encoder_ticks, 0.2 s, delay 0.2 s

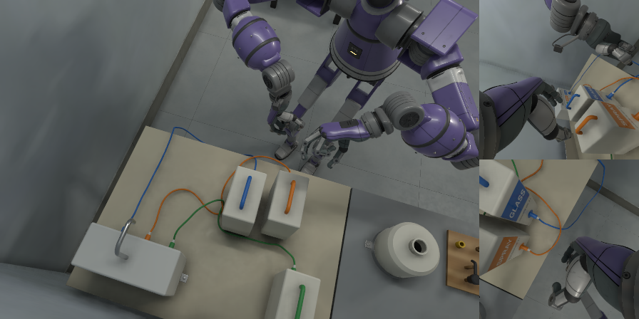R joints 124 31 -104 109 100 -61 145, 434 39 972, -22 78 -58, 24 -53 -81, 29, tips 16 16 107, 16 78 108, 7 44 74, -10 41 66. L joints 89 58 -43 124 65 -66 -13, 534 163 1121, 57 11 -81, -44 88 -19, 57, tips 15 -11 125, 24 -82 126, 6 -83 125, -10 -41 66. Torso joints 433. Base. Camera 942 205 1840, -34 -24 -91, -67 74 5
3454,2402,859,3287,3184,1350,3699,29,16,16,107,16,78,108,7,44,74,-10,41,66,3062,2710,1561,3455,2791,1300,1900,57,15,-11,125,24,-82,126,6,-83,125,-10,-41,66,433,0,0,2048

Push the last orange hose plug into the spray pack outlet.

3467,2427,864,3326,3187,1341,3711,30,15,16,107,16,78,108,7,44,74,-10,40,66,3087,2718,1577,3469,2823,1270,1909,57,15,-10,125,24,-83,126,6,-83,125,-10,-41,66,433,0,0,2048
